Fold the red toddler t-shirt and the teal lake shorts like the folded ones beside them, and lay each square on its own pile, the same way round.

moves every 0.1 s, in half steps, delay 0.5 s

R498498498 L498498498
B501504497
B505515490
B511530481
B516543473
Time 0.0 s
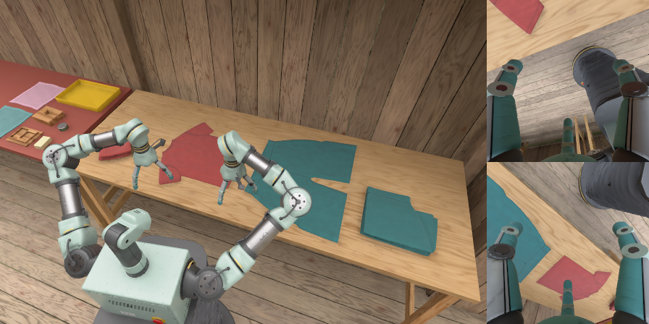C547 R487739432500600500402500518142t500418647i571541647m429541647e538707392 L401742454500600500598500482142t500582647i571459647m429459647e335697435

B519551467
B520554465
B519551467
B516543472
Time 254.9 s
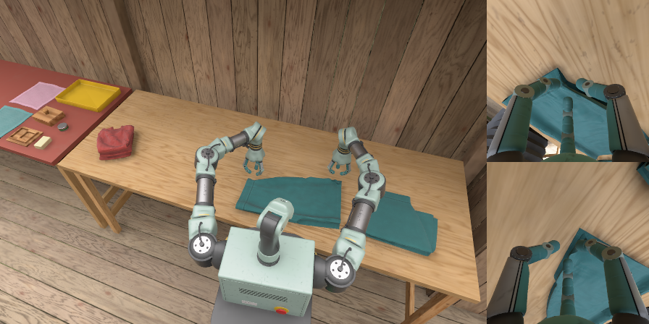C547 R611793499502600504475505403030t500477647i520511647m480512647e615731425 L508794501496599489536511592030t500523647i520489647m480488647e458729459

R473488494498472500500t500497500m497502500 L520484460504470501500t500503500i503499500
R471488494498472500500t500497500i503502500m497502500 L522486459504470499500t500503500i503499500m497499500
R470490496498472500500t500497500i503501500m497502500 L522486459506468499500t500503500i503498500m497499500
R470490496498470500500t500497500i503502500m497502500 L524488457506468499500t500503500i503498500m497499500
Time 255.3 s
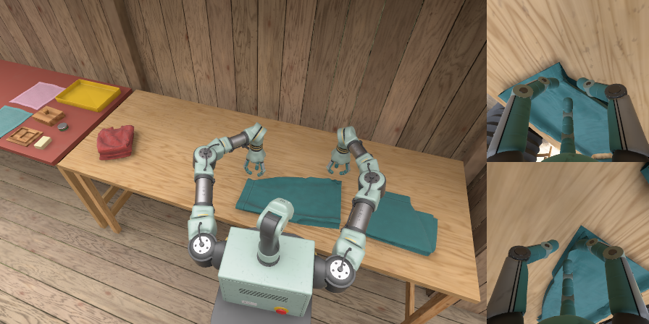C547 R609792499502600504483505402034t500475647i522513647m478513647e615730425 L509792499497600491528510595034t500525647i521487647m478487647e456728459

R470492496498470500500t500497500i503502500m497502500 L524488457504468501500t500504500i503498500m497498500
R469492493498470500500t500497500i503502500m497501500 L526490457504468501500m497498500
R469494493498472502500t500496500i504502500m497502500 L526492457504468501500t500504500i503498500m496498500
R469494493498472502500m497501500 L529492456504468499500
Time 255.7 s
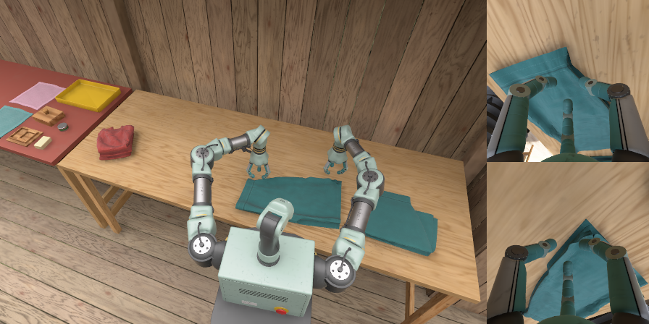C547 R604791498501600503500503400042t500471647i525515647m475515647e613729426 L513790492499600493510507599041t500529647i525486647m475486647e454727459

R468494495498470502500t500496500i504502500m497502500 L529494456504468499500t500504500i504498500m497498500
R468494495498470500500t500497500m497502500 L529494454504468499500
R468496495500470500500t500497500i503501500m497502500 L529496454504468501500t500503500i504498500m497498500
R469498493500470500500t500497500i503501500m497502500 L531498454502466500500t500503500
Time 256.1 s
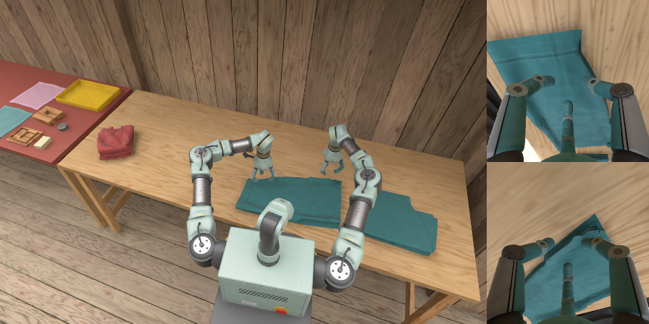C547 R599790498501600502519502402049t500467647i528517647m472517647e611728427 L518788485500600496490503599049t500533647i528484647m472484647e453727459

R469500493500470500500i502501500 L533500452500466500500i503499500m497498500
R467500493500470500500t500497500i503502500m497501500 L535502451500466500500t500503500i503499500m497498500
R467502493500470500500 L536502449500466500500i502499500e538520503
R465502493500468500500t500497500i503502500m497501500 L536502447500466500500t500503500i503498500m497498500e538524503
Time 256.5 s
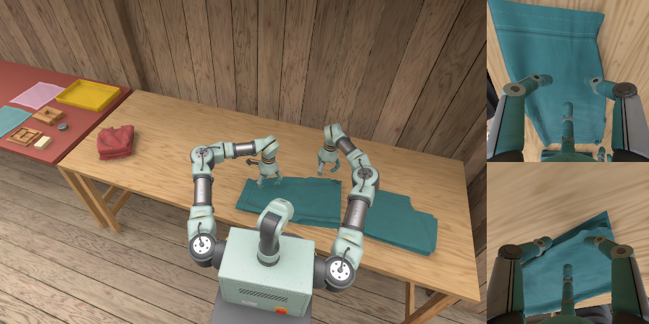C547 R593789498500600500537500407058t500463647i532519647m468518647e608727428 L524787477501600499470501595057t500537647i532482647m468482647e455727459

R465504493500470500500 L536504447498464500500
R464504495500470500500t500497500i502501500m497502500 L538504449500464500500t500503500i503498500m497498500
R467506493500470500500 L537506451500464500500
R467506493500468500500t500497500i502501500 L537506453500466500500t500503500m498499500
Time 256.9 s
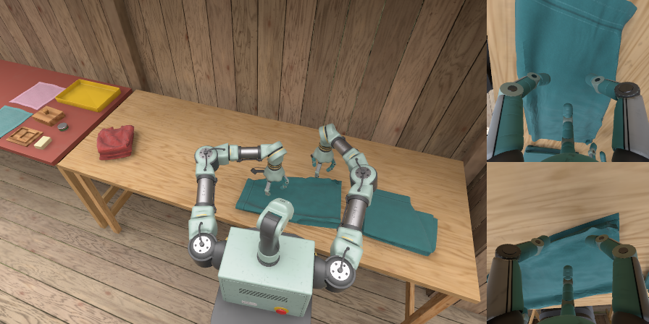C547 R587789497500600500555500416064t500460647i535520647m465520647e607726428 L530787469500600501450500586064t500540647i535480647m465480647e460729459

R469506493500470500500 L533506456500466500500i501499500
R468508495500470500500t500499500 L530508458500468500500
R472510496500472500500i501501500 L528510462500470498500
R472512496500472500500 L527510464500472498500
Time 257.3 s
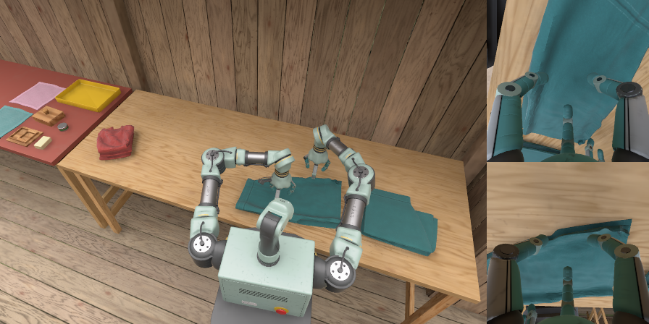C547 R581790496500600500570500429069t500457647i537521647m463521647e605726429 L537788459500600500432500573070t500543647i537479647m463478647e467732460

R475514494500474500500 L525512467498472500500
R475514494500474500500 L523512469500474500500
R480514495500476500500 L518514474500478500500
R482512497500480500500 L515512478500480500500
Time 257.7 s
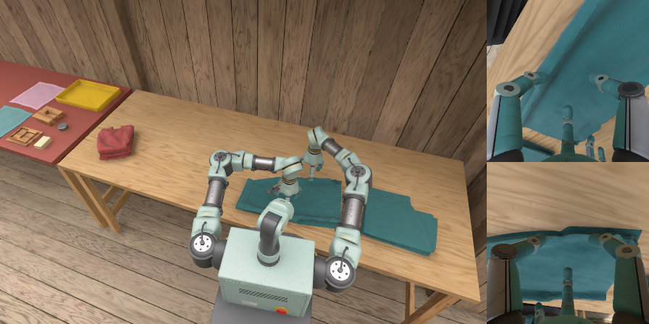C547 R575792496500600500583500444073t500455647i539522647m461522647e603727430 L543790451500600501417499556074t500545647i539478647m461478647e474735459

R486510498500484500500 L510510483500484500500
R488508496502488500500 L508506487500488500500
hold
L501500496
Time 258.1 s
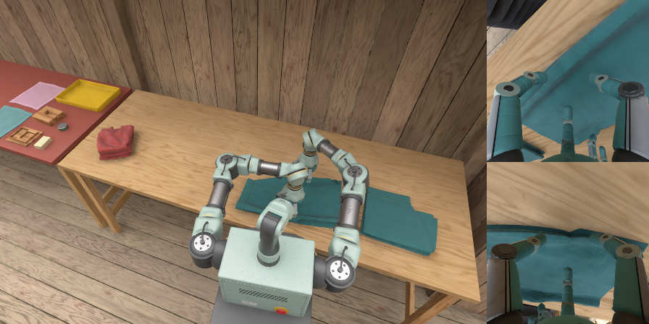C547 R570795495500600500591500459074t500455647i539523647m461522647e601728431 L548793445500600500409500540074t500546647i539478647m461478647e480739459

R498496498500500500500
hold
hold
hold
